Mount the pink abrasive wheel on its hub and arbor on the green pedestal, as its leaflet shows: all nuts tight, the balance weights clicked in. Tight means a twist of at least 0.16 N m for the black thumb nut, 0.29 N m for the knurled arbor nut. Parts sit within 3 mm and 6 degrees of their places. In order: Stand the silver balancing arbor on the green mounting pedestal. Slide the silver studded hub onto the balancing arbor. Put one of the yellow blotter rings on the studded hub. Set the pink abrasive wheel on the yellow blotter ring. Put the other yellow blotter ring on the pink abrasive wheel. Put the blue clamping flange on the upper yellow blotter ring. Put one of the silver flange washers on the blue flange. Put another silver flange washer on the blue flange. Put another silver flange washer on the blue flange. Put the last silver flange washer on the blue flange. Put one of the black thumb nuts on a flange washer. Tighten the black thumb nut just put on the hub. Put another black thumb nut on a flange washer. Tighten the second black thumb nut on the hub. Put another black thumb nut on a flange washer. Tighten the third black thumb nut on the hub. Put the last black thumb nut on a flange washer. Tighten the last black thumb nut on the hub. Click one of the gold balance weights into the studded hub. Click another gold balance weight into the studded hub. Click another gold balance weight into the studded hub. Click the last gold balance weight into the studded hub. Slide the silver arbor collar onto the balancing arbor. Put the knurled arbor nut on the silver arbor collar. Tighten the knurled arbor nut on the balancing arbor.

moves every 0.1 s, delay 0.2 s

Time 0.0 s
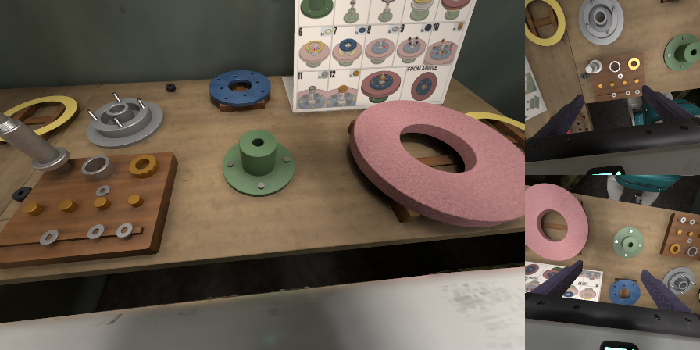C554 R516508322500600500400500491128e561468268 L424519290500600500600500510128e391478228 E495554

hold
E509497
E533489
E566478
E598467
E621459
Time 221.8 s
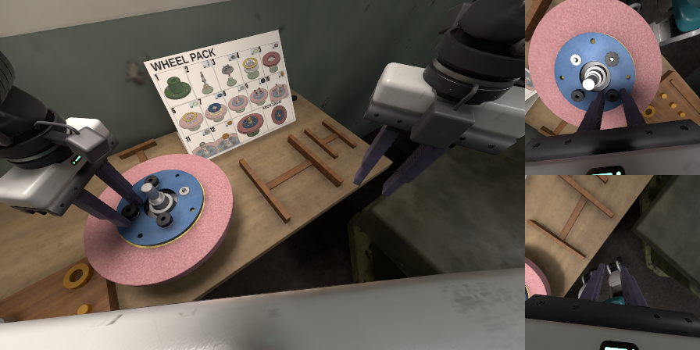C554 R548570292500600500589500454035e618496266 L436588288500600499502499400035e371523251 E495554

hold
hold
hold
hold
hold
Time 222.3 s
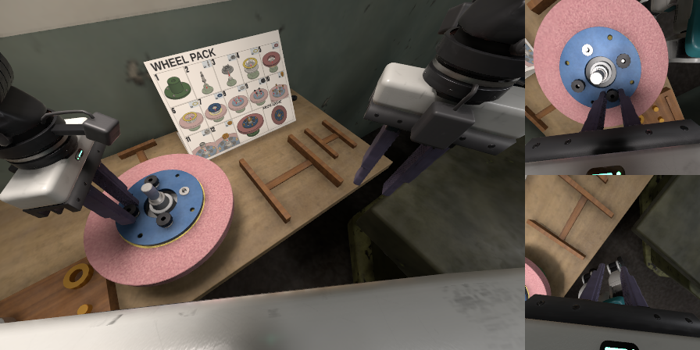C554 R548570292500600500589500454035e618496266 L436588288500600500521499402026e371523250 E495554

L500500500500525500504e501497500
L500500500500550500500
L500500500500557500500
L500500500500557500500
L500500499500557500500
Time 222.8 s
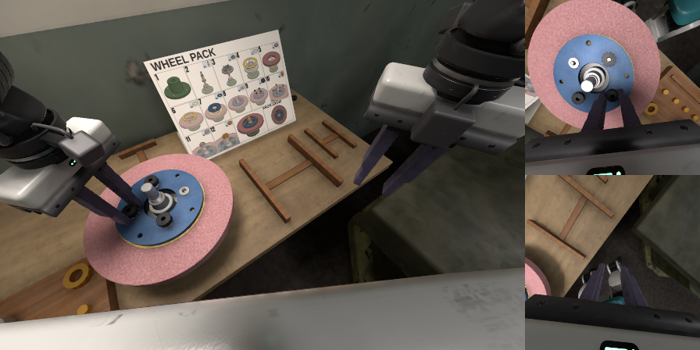C554 R548570292500600500589500454035e618496266 L436588288500600500473500404026e371522250 E495554

L500500499499557500500e500501501
L500500499499557500500
L500500499500557499500
L500500499500558499500
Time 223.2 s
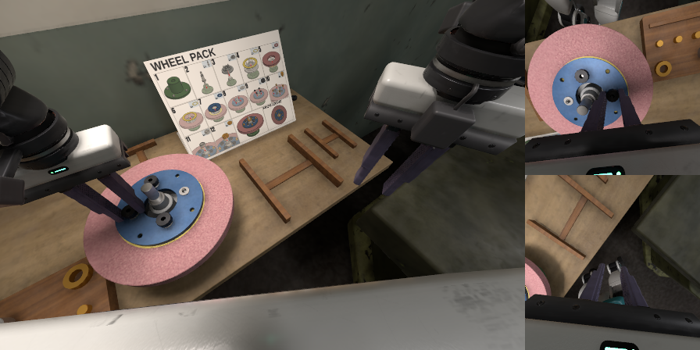C554 R548570292500600500589500454035e618496266 L436588288500600500409500460027e371524251 E495554

L499500499499558500500e500499500
L499500499499557500500
L499500499500557500500
L499500499500557500500
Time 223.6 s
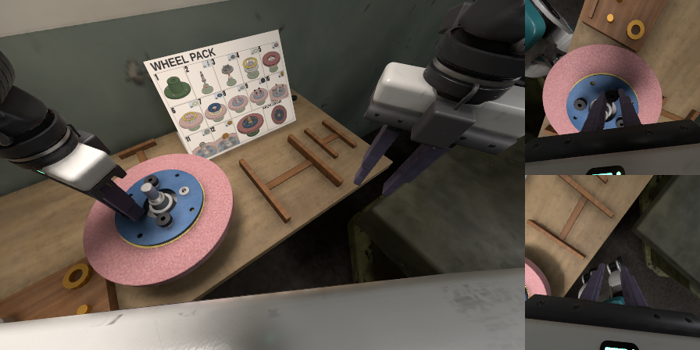C554 R548570292500600500589500454035e618496266 L436588288500600500411500546027e371525251 E495554

L499500499499557500500
L498500499499557500500e500500500
L498500500500557500500
L498500500500557500500
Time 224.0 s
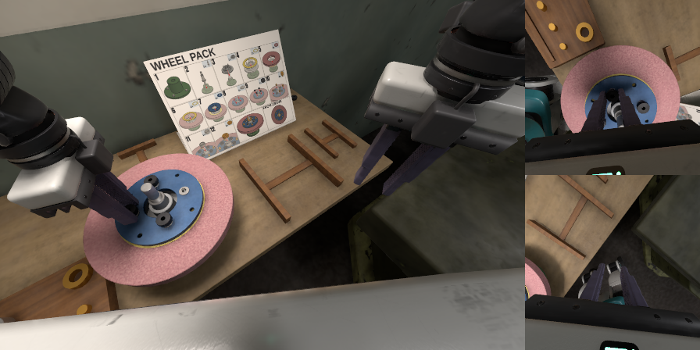C554 R548570292500600500589500454035e618496266 L436588288500600500479500598026e371527252 E495554

L498500500500558500500
L498500500500558500500e500502500
L498500500500557500500
L499500501500557500500
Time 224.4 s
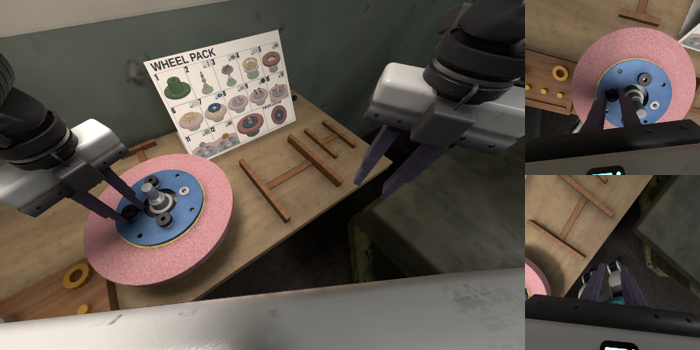C554 R548570292500600500589500454035e618496266 L436588288501600499563500578027e371528251 E495554

L499500501500557500500e500501501
L499500501500557500500
L499500501500557500500
L499500501500557500500e500500500
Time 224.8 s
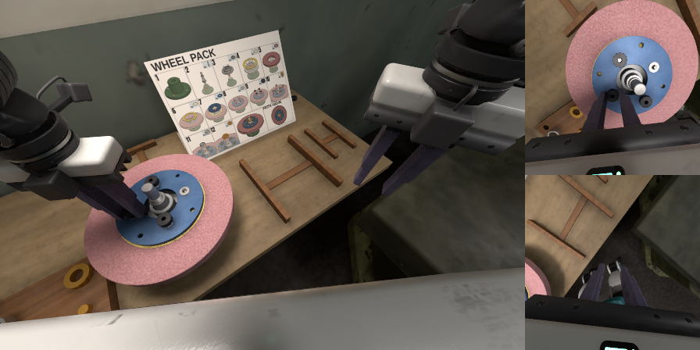C554 R548570292500600500589500454035e618496266 L436589288500600499600500501026e371529252 E495554

L500500501500553499510
L500500501500533499508
L500500500500511500500
hold
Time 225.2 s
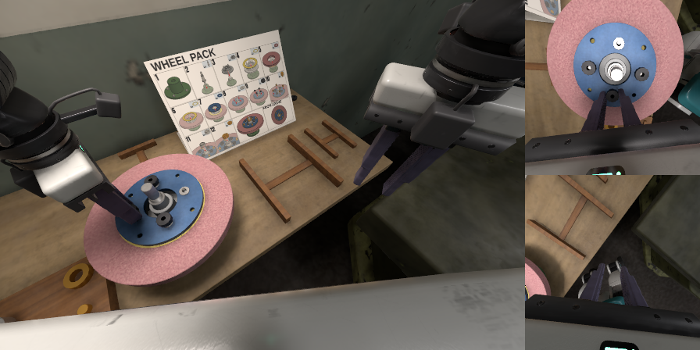C554 R548570292500600500589500454035e618496266 L436588288500600499570499429027e371530252 E495554

L500500500500496500500
L500500500500477500500
L500500500500457500500
L500500500500449500500
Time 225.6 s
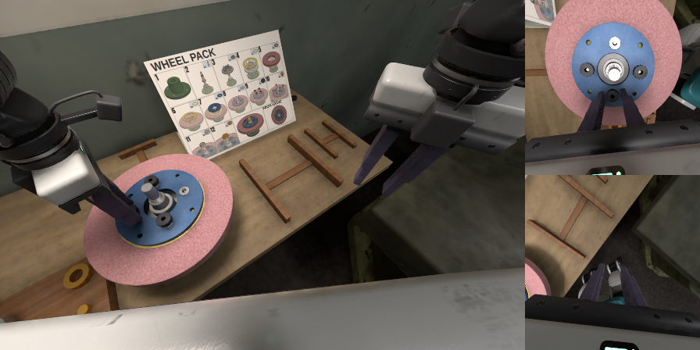C554 R548570292500600500589500454035e618496266 L436588288500600499572500431034e371530252 E495554

L500500500500448500500e500497499
L500500500500447500500
L500500500500447500500
L500500500500448500500e500497499
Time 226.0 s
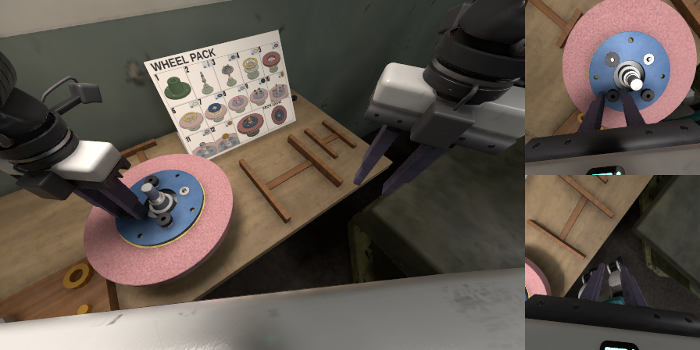C554 R548570292500600500589500454035e618496266 L436589288500600499600500501034e371530252 E495554

L500500500500448500500
L500500500500447501500
L500500500500447501500e500496500
L500500500500448500500
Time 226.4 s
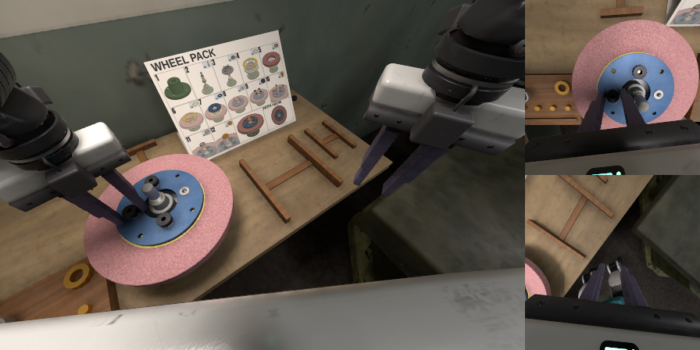C554 R548570292500600500589500454035e618496266 L436589288500600499568500574034e371529252 E495554

L500500500500448500500
L500500500500447500500
L500500500501447500500e500496498
L500500500501448500500
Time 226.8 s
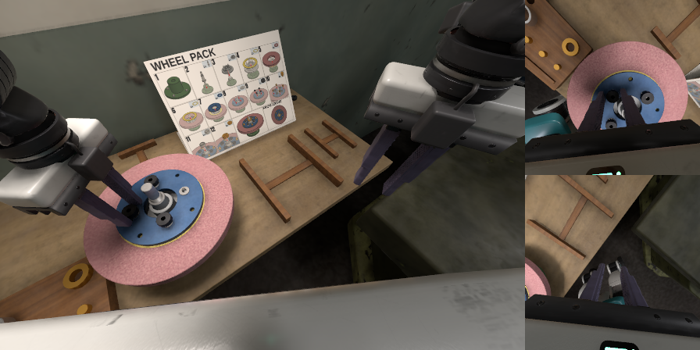C554 R548570292500600500589500454035e618496266 L436588288500600499493501600034e371527252 E495554

L500500500500448500500
L500500500500447500500
L500500500500451501494e500496500
L500500500500470501500
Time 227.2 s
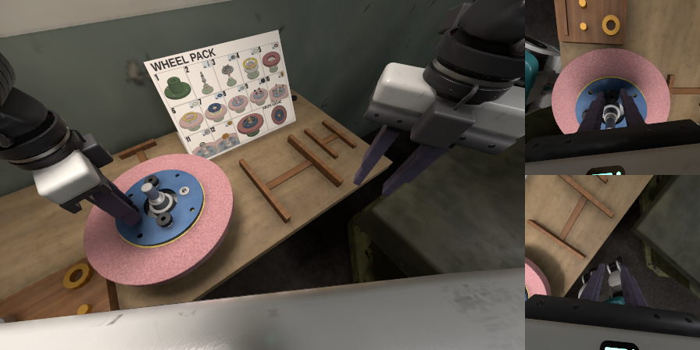C554 R548570292500600500589500454035e618496266 L436588288500600499422501563034e371526251 E495554

L500499500500490500500
L500500500
hold
L500500500500500500494
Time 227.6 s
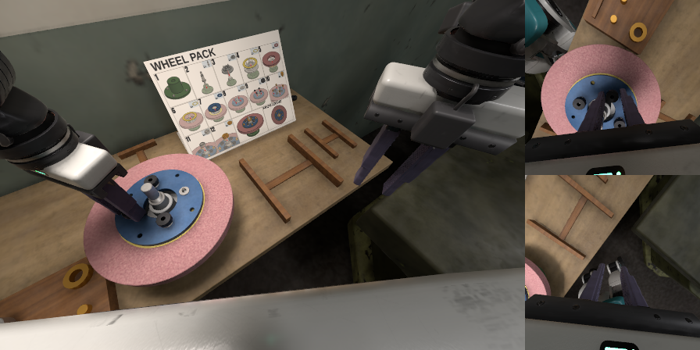C554 R548570292500600500589500454035e618496266 L436588288500600499405500530029e371525251 E495554

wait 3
L499500500500500500494
hold
hold
L499500500500520500500
L499500500500540500500
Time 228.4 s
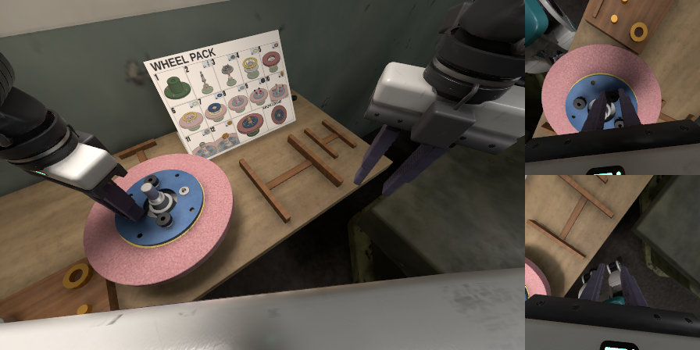C554 R548570292500600500589500454035e618496266 L436588288500600499405500530027e371525251 E495554

L499500500500546500500e500500500
L500500500500546500500
L500500500500547500500
L500500500500547500500
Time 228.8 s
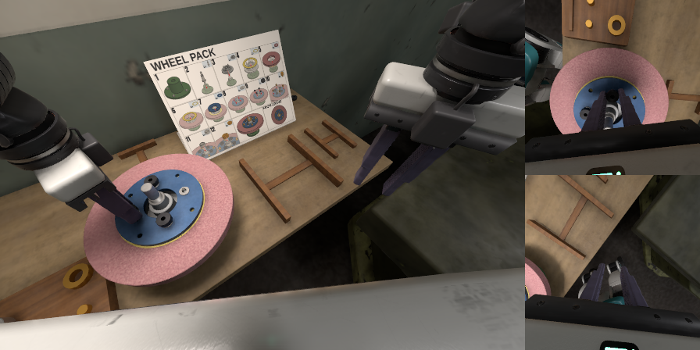C554 R548570292500600500589500454035e618496266 L436588288500600500429500571027e371526251 E495554

L500500500500546500500
L500500500499546500500e499500500
L500500500499546500500
L500500500500544500500
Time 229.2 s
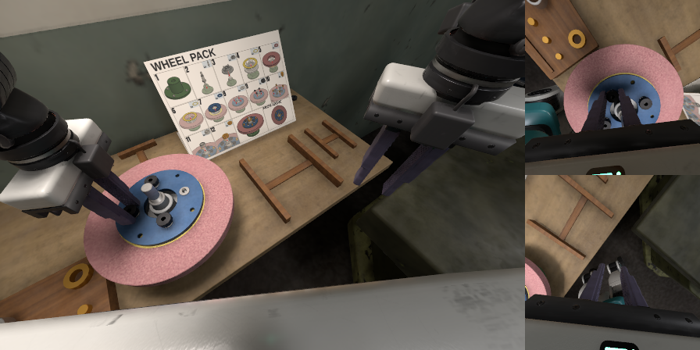C554 R548570292500600500589500454035e618496266 L436588288500600500493500600027e371528252 E495554

L500500500499537500500
L500500500499530500500
L500500500500527500500
L500500499500526500500e500497499
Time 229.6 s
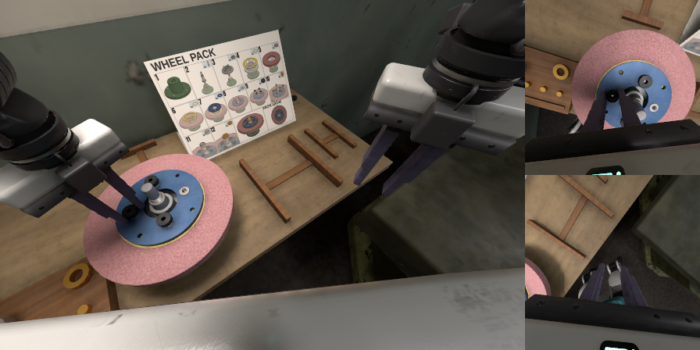C554 R548570292500600500589500454035e618496266 L436588288500600500555500583027e371528252 E495554

L500500499500526500500
L500500499500527500500
L500500499499527500500
L499500500499525500500
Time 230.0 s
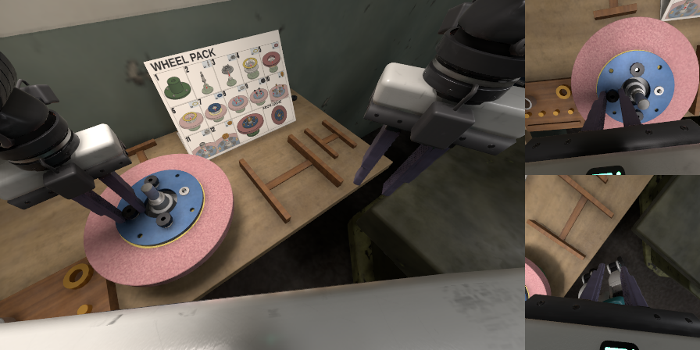C554 R548570292500600500589500454035e618496266 L436589288500600500583500555027e371528252 E495554

L499500500500515500504
L499500500500505500500
hold
hold
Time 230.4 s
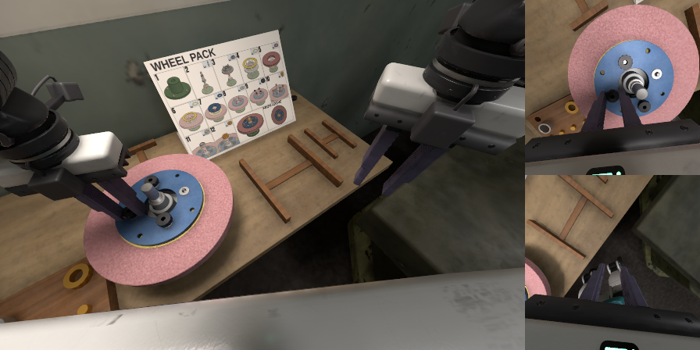C554 R548570292500600500589500454035e618496266 L436588288500600499597500525027e371529252 E495554

hold
hold
L499500500500510500500
L499500500500519500500
L499500499500514500500
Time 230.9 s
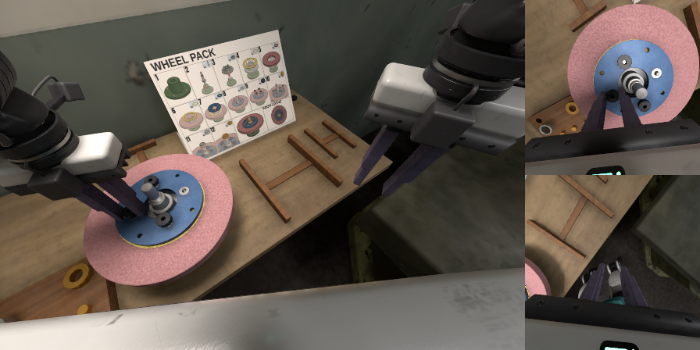C554 R548570292500600500589500454035e618496266 L436589288500600499598500522027e371529252 E495554

hold
hold
L500500500500500500504
hold
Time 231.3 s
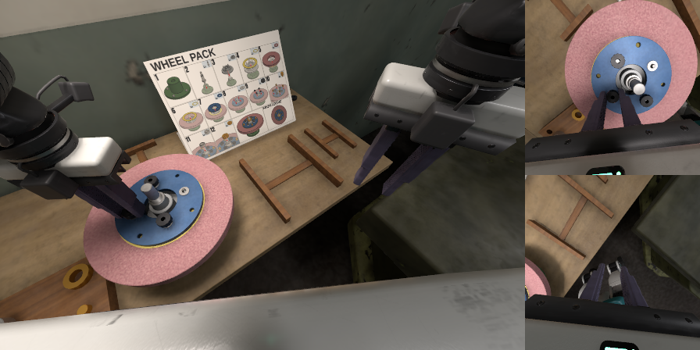C554 R548570292500600500589500454035e618496266 L436588288501600500600499506027e371529252 E495554

hold
hold
L500500499500500500510
L500500499500500500508
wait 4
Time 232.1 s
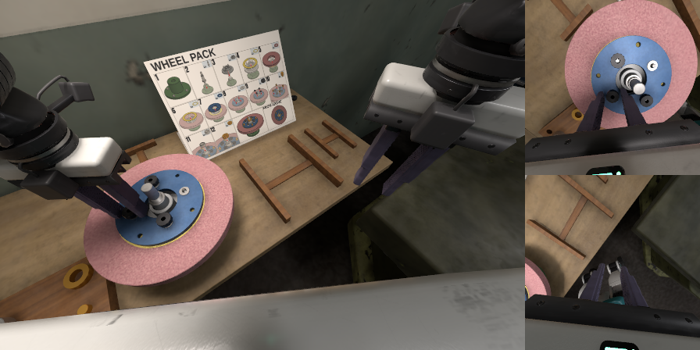C554 R548570292500600500589500454035e618496266 L436589288501600500600499506034e371529252 E495554

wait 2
L499489500500501501500
L499477499
L500467500
L500462500
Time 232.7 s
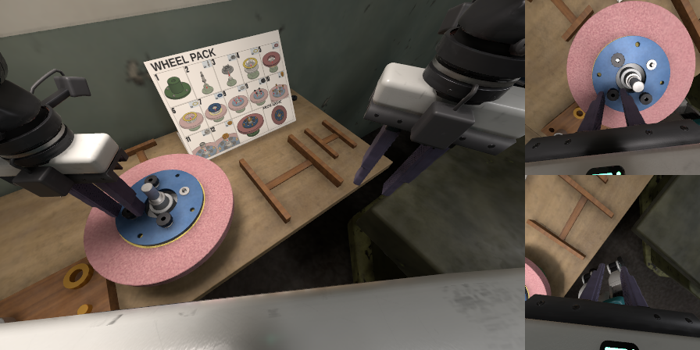C554 R548570292500600500589500454035e618496266 L436585288500600500600500505034e371529252 E495554

L500467500
L500477500
L500488501
L500497500
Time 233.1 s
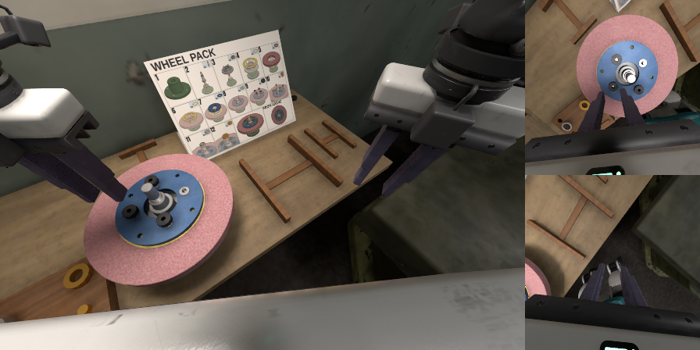C554 R548570292500600500589500454035e618496266 L436570288500600500600500505034e372523253 E495554

hold
hold
hold
B499500495
B497500486
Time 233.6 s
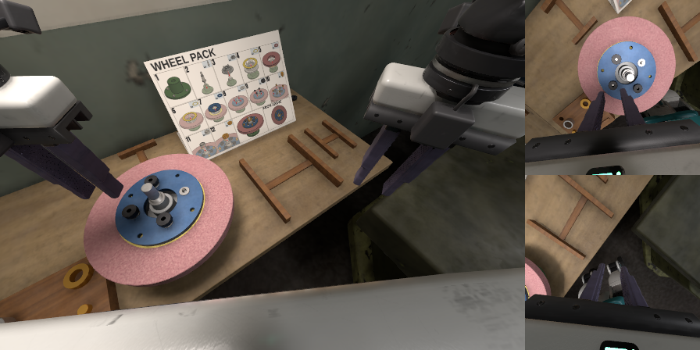C554 R548570292500600500589500454035e618496266 L436568288500600500600500505034e373522254 E495554

B495500476
L501500500 B493500467
L501500501 B491500458
R501500500 B489501450
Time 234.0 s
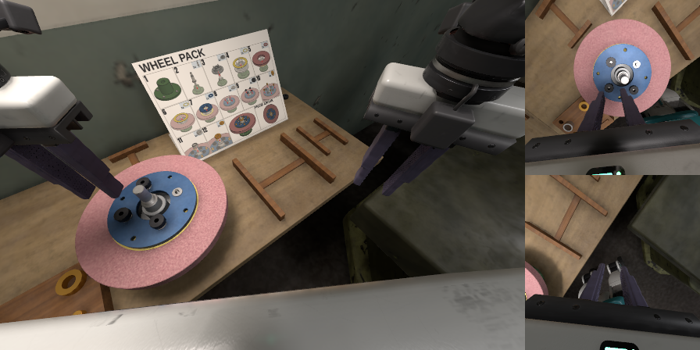C554 R548570292500600500589500454035e617496268 L436569288500600500600500505034e372522252 E495554

B487501443
B486501437
R500500499 B485501431
B484501427
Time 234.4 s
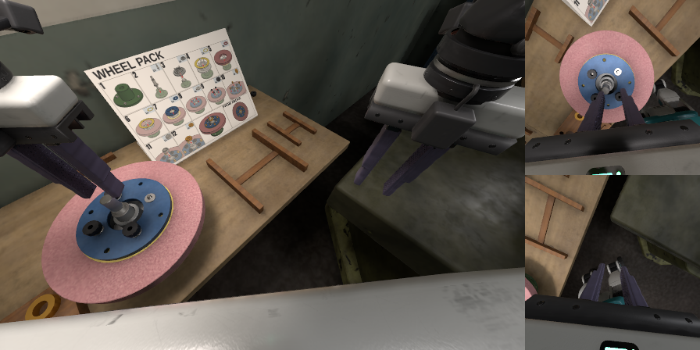C554 R548570292500600500589500454035e617497270 L436569288500600500600500505034e372522252 E495554

L501500500 B483501424
B483501423
B483501422
R500500500 B484501423
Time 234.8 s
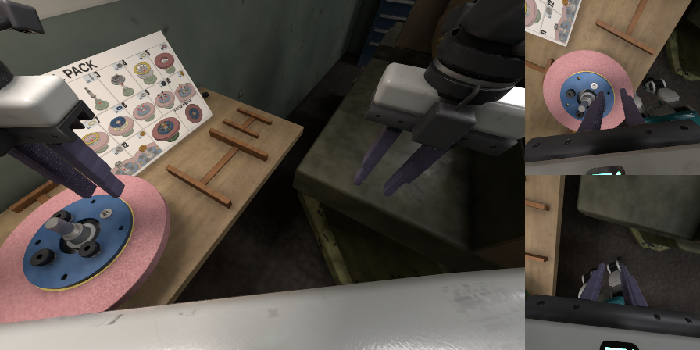C554 R548570292500600500589500454035e616497271 L436569288500600500600500505034e372522251 E495554

B484501425
B484501429
B485501433
B487501438
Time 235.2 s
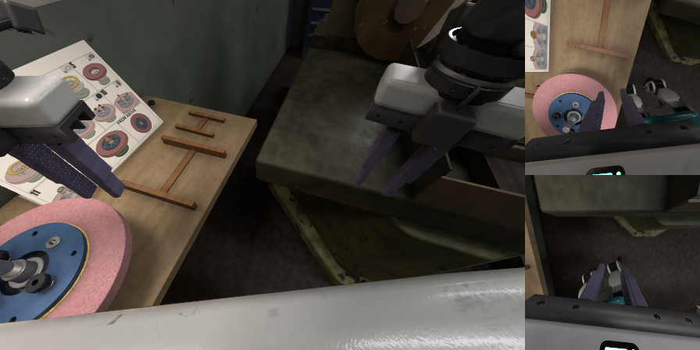C554 R548570292500600500589500454035e617497270 L436569288500600499600500505034e372522252 E495554

L499500500 B488501445
B490501452
B491500460
B493500470
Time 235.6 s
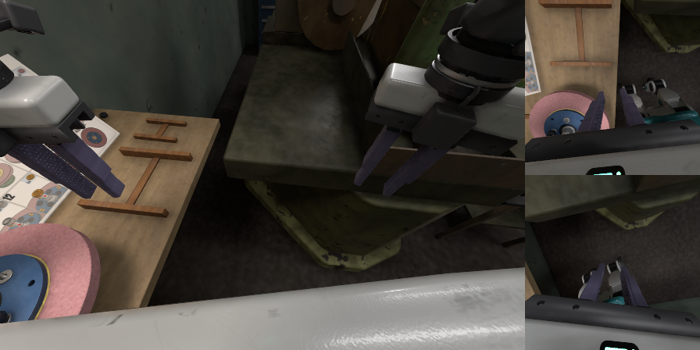C554 R548570292500600500589500454035e617497269 L436569288500600499600500505034e372522252 E495554

B496500479
R499500501 L499500500 B498500488
B502500496
B512500497
